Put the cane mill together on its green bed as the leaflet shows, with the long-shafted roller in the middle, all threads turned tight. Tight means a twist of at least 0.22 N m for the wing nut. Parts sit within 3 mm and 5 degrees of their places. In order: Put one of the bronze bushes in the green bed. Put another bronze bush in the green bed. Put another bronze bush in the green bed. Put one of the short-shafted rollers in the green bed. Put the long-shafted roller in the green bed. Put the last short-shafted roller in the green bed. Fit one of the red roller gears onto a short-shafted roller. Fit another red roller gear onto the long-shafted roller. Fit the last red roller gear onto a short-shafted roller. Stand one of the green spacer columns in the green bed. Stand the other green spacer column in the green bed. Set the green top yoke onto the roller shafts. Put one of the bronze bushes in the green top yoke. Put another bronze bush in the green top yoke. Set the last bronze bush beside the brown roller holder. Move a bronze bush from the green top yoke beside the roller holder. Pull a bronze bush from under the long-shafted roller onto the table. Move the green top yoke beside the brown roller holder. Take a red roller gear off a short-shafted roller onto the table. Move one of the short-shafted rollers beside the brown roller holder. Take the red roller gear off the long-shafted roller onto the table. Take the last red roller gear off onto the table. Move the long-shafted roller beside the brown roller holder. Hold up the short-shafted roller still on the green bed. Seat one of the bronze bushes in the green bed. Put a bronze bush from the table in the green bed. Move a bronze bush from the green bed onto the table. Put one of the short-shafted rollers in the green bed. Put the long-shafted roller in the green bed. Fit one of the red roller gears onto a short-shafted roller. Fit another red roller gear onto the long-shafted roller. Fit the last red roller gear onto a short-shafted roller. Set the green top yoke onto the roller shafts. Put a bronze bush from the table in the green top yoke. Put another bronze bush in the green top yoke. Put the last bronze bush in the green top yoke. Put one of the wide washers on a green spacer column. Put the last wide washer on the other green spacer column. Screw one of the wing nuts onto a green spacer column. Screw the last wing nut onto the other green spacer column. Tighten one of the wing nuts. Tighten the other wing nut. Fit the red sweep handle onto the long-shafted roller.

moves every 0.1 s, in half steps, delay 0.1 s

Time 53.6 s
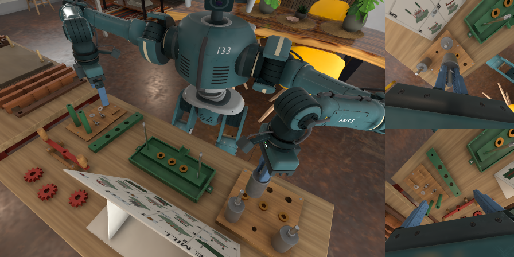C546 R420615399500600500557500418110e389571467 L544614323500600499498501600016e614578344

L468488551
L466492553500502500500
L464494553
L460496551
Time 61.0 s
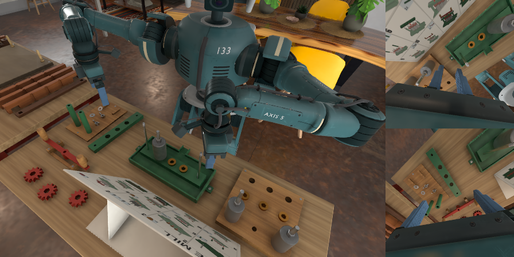C546 R420615399500600500557500418110e389571467 L514619333499600500494500600030e587576332

L572502437498508500500
L568506442498508500500
L554508452500506498500e539502517
L537508467500506498500
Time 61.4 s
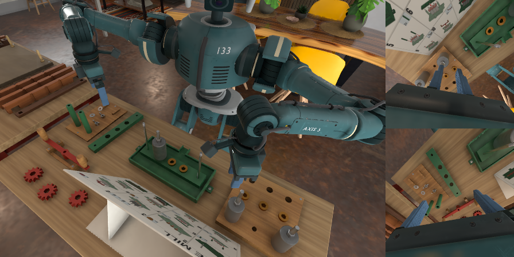C546 R420615399500600500557500418110e389571467 L529619320500600499500501600030e600578336

L521508479
L512508490
L504506496
hold
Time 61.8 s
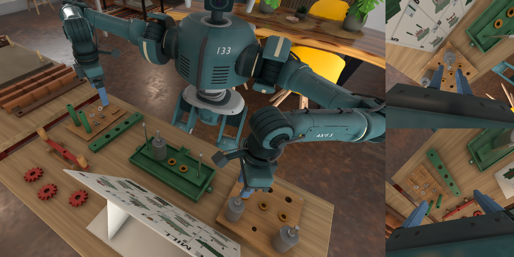C546 R420615399500600500557500418110e389571467 L533621316500600499503501600030e604579338

hold
L500500500
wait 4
L500510500500510500500
L502524500500518500500
